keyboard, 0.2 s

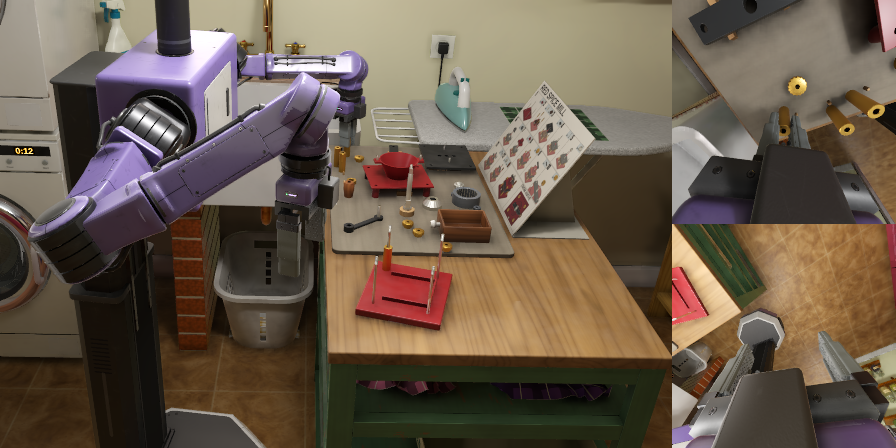R -23 542 918, 0 100 0, -31 0 -95, 94. L 67 794 1943, 0 100 0, -55 0 -84, 17. Base. Camera 851, 2 48 88, 100 -4 0

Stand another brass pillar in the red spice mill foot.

L> r5 x17
